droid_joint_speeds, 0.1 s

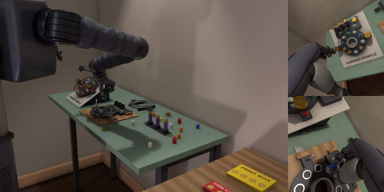R joints 75 19 -107 95 33 -64 87, 539 3 87, 0 0 -100, 99 17 0, 3, tips 15 35 124, 16 61 125, 7 45 63, -10 42 56, -22 41 51. L joints 40 81 -39 129 63 -65 38, 461 315 273, 1 0 -100, -99 17 -1, 96, tips 15 12 123, 21 -106 124, 4 -106 125, -13 -107 122, -28 -104 102. Torso joints 780. Base. Camera -576 -920 526, 82 49 -29, 52 -86 1

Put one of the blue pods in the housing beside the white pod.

[-0.21, -0.11, -0.04, -0.21, -0.20, 0.09, 0.06, 1.00, 0.000, 0.000, 0.000, 0.000, 0.000, 0.000, 0.000, 0.000, 0.000, 0.000, 0.000, 0.000, 0.000, 0.000, 0.000, 0.01, -0.01, 0.00, 0.01, -0.01, -0.02, 0.02, 0.00, 0.000, 0.000, 0.000, 0.000, 0.000, 0.000, 0.000, 0.000, 0.000, 0.000, 0.000, 0.000, 0.000, 0.000, 0.000, 0.001, 0.000, 0.000, 0.00]
